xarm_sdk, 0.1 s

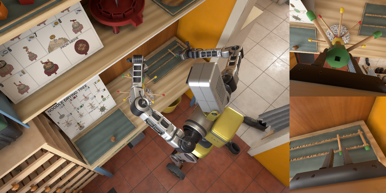R 518 -479 92, 76 -13 -64, -17 -98 -1, 26. L 526 12 306, 0 0 -100, -32 -95 0, 60. Base. Camera 41 527 1471, 29 -33 -90, -78 -62 -2
right.set_servo_cartesian([518.2, -479.2, 92.0, -179.4, -50.0, -10.4])
right.set_gripper_position(198)
left.set_servo_cartesian([525.9, 12.3, 305.6, 179.9, -0.1, -18.5])
left.set_gripper_position(460)
base.move(0.0, 0.0, 0.0)

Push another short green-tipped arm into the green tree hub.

right.set_servo_cartesian([518.3, -482.7, 89.0, -179.5, -50.0, -10.6])
left.set_servo_cartesian([525.6, 12.0, 305.5, 179.9, -0.1, -12.0])
left.set_gripper_position(383)
